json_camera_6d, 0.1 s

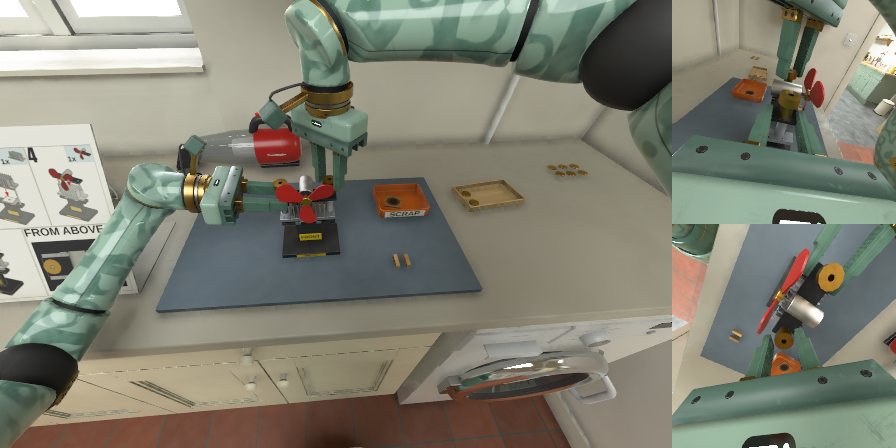R -11 -79 440, 0 69 72, -77 -46 44, 31. L -100 -49 462, 99 4 16, 9 71 -70, 32. Base. Head -5 46. Camera 1351, 0 -70 -72
{"right": {"position": [-0.011, -0.079, 0.440], "rotation": [-0.634, 0.560, -0.533, -0.773, -0.456, 0.441], "gripper": 0.031}, "left": {"position": [-0.100, -0.049, 0.462], "rotation": [0.138, -0.704, -0.697, 0.087, 0.710, -0.699], "gripper": 0.032}, "base": [0.000, 0.000, 0.000], "head": [-0.080, 0.802]}

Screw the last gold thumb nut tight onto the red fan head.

{"right": {"position": [-0.011, -0.079, 0.440], "rotation": [-0.154, 0.711, -0.686, -0.988, -0.103, 0.115], "gripper": 0.031}, "left": {"position": [-0.101, -0.049, 0.461], "rotation": [0.139, -0.705, -0.696, 0.087, 0.709, -0.700], "gripper": 0.000}, "base": [0.000, 0.000, 0.000], "head": [-0.080, 0.801]}
